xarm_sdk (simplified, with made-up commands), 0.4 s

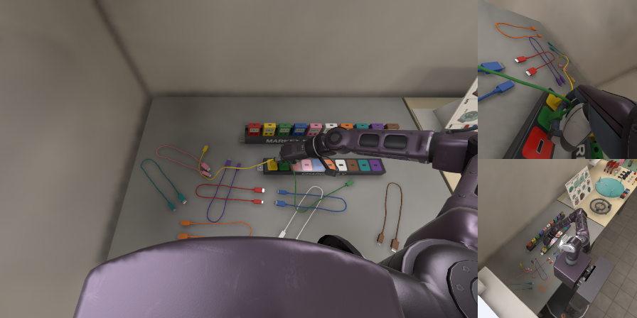R 401 -159 838, 14 9 -99, 6 99 10, 5, tips 13 26 90, 15 51 92, 6 37 52, -8 36 47, -19 35 42. Base. Head 0 63. Camera 111 -4 1431, 46 0 -89, 0 -100 0
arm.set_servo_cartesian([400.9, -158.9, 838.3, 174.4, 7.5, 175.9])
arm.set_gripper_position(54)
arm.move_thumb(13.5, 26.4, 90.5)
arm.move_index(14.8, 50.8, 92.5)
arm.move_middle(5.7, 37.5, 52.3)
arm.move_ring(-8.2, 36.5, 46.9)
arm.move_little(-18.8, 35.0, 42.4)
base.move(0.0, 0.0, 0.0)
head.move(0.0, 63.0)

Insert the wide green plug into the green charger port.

arm.set_servo_cartesian([398.9, -157.1, 828.7, 175.5, 7.1, 180.2])
arm.set_gripper_position(0)
arm.move_thumb(19.3, 55.3, 69.1)
arm.move_index(22.8, 22.5, 67.4)
arm.move_middle(5.7, 37.7, 52.9)
arm.move_ring(-8.2, 36.6, 46.8)
arm.move_little(-18.6, 35.1, 42.3)
base.move(-0.3, 0.1, 0.0)
head.move(0.1, 62.9)
